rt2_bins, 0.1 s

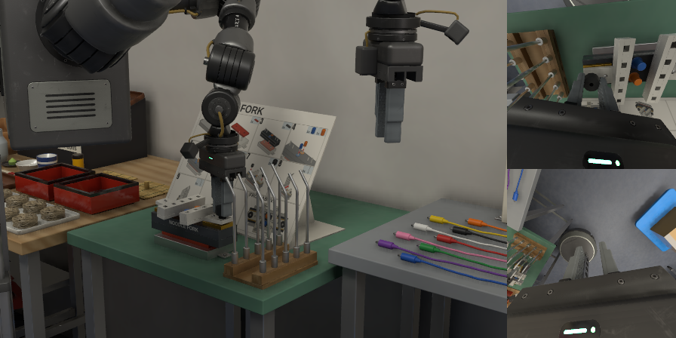R 440 -402 351, -1 0 -100, -17 -99 0, 28. L 357 111 103, 0 0 -100, -22 98 0, 24. Base. Camera -57 -1295 549, 31 92 -24, 95 -32 0

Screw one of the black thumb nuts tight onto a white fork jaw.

0 128 128 128 128 128 128 190 128 128 128 128 128 119 176 128 128 128
